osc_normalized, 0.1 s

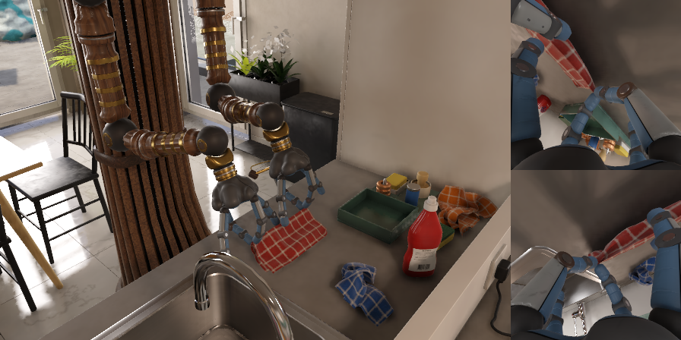R 644 -264 967, 47 -4 -88, 88 9 46, 0, tips 0 -9 175, 115 0 177, 0 10 174, -115 0 177. L 668 -44 967, 46 -5 -88, -88 -9 -46, 0, tips 0 9 176, 116 0 177, -1 -4 172, -115 0 177. Base. Camera 1223 -991 1686, -54 69 -48, 80 60 -3

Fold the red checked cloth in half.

[-0.043, 0.005, -0.019, -0.002, -0.006, 0.000, 1.00, 0.000, 0.000, 0.000, 0.000, 0.000, 0.000, 0.000, 0.000, 0.000, 0.000, 0.000, 0.000, -0.045, 0.003, -0.018, 0.000, 0.000, 0.000, 1.00, 0.000, 0.000, 0.000, 0.000, 0.000, 0.000, 0.000, 0.000, 0.000, 0.000, 0.000, 0.000, 0.000, 0.000, 0.000]
